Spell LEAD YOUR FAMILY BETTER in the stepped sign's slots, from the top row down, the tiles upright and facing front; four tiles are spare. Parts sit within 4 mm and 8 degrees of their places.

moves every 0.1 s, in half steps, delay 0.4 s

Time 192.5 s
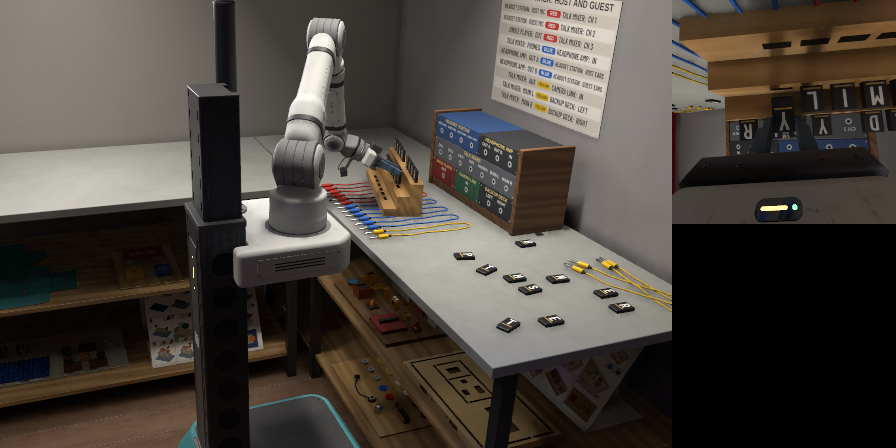C522 R556667786588546509490501599031e496558737

R500510500
hold
hold
R500502500500500500510
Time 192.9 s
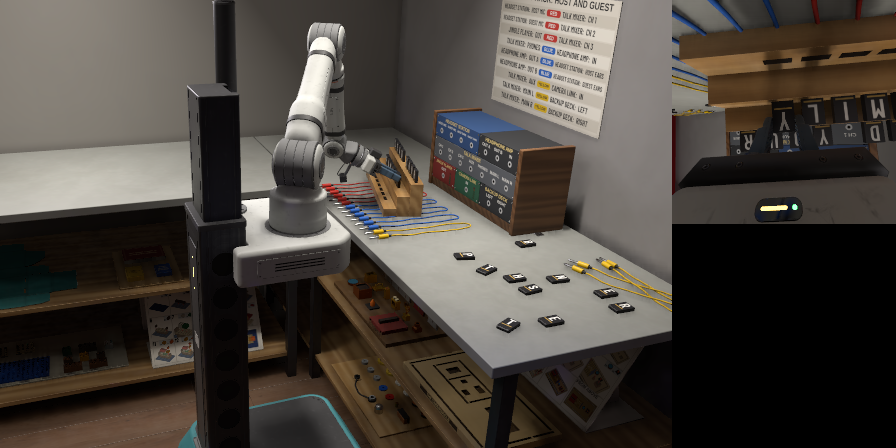C522 R556671786588546509490501599031e496561739

R500502500500500500504
hold
hold
R500498502
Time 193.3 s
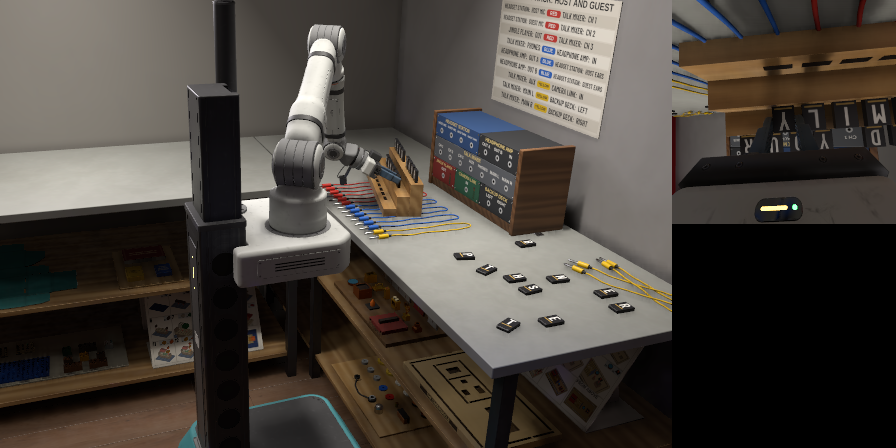C522 R556673786588546509490501599031e496562740

R488484499
R476470496
R475458494500498500500
R486450488498494501500
